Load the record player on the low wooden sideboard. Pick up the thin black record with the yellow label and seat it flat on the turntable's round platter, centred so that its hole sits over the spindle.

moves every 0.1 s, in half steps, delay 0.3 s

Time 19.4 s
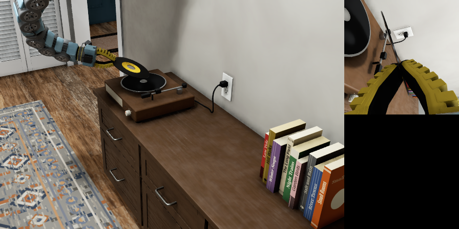C529 R436665675597523503523403501000e361606638

hold
R493504520500502500500
R487512545500504500500
R482522571500504500500
R481532583500506500500
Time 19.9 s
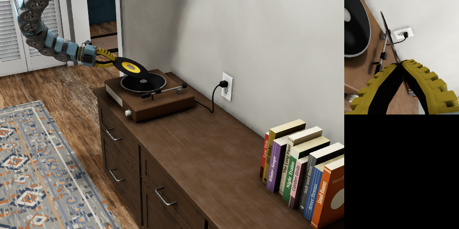C529 R436665675597523503523403501000e362607639

R487534588502506501500
R492536584500506503500
R499536569499506502500
R503532557500504500500
R502522534
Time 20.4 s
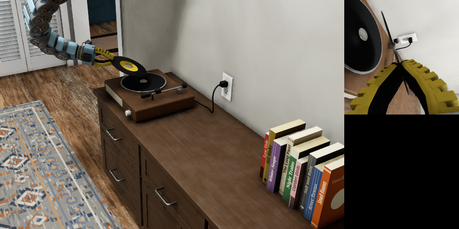C529 R432672695598522498522402499000e367615662

hold
hold
hold
R520506500
R538516499
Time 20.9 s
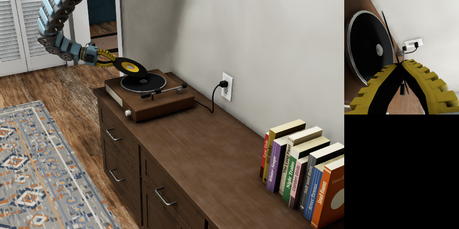C529 R432678705597522495522402499000e373619673

R554532498
R552544497500500503500
R542548497501502516500
R522548497502502531500
R508538499503500540500
